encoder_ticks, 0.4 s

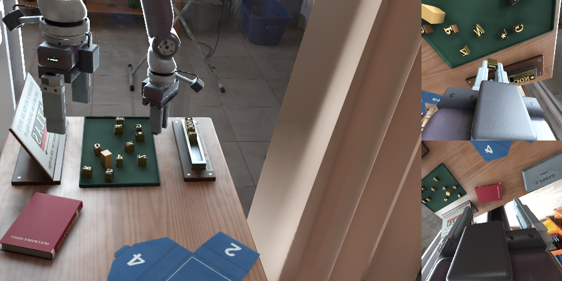R joints -30 15 20 113 0 32 30, 349 -23 1088, 0 0 -100, 0 -100 0, 94. L joints 22 56 24 85 0 15 143, 429 338 862, 0 0 -100, 26 97 0, 20. Torso joints 837. Base. Camera 619 -662 1485, -5 84 -54, 99 13 12
1708,2217,2277,3338,2047,2409,2388,94,2298,2689,2326,3010,2045,2214,3680,20,837,0,0,2048

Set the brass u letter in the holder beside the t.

1708,2217,2277,3338,2047,2409,2388,94,2284,2761,2258,2889,2044,2334,3326,0,837,0,0,2048
